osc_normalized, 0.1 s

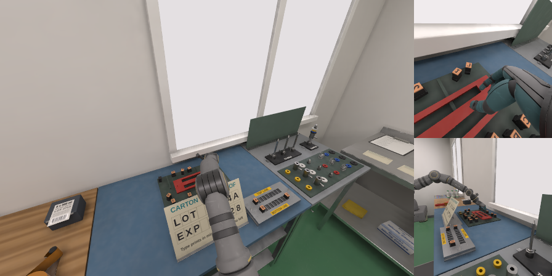R 663 -207 81, 35 28 -90, 42 -90 -12, 17, tips 13 19 105, 13 60 106, 5 36 62. Base. Head -26 31. Camera 21 118 743, 77 -38 -52, -45 -90 0

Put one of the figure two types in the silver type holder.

[0.094, 0.097, -0.013, 0.011, -0.073, -0.070, 0.57, 0.000, 0.000, 0.000, 0.000, 0.000, 0.000, 0.000, 0.000, 0.000, 0.000, 0.000, 0.000, 0.000, 0.000]
